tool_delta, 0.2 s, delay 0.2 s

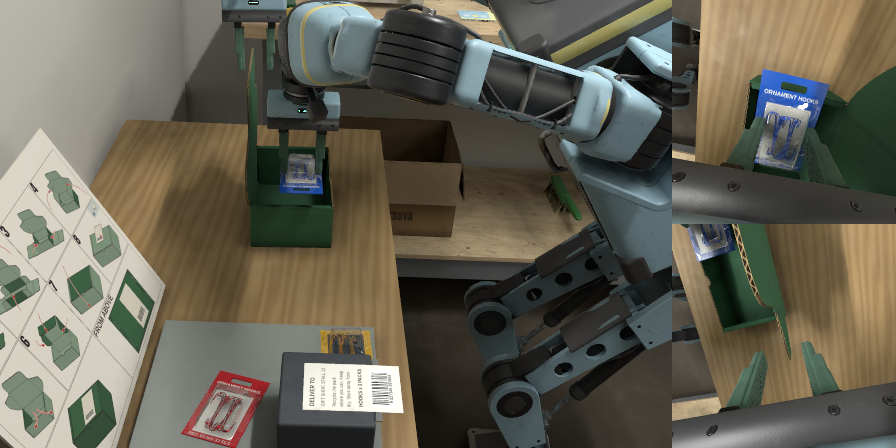R -121 502 1319, 3 98 -20, -100 3 -2, 40. L -28 590 1102, -1 100 0, -100 -1 -4, 44. Base. Camera 1450, 3 54 84, 100 -5 0

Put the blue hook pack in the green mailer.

R500500500 L429503543500500500494
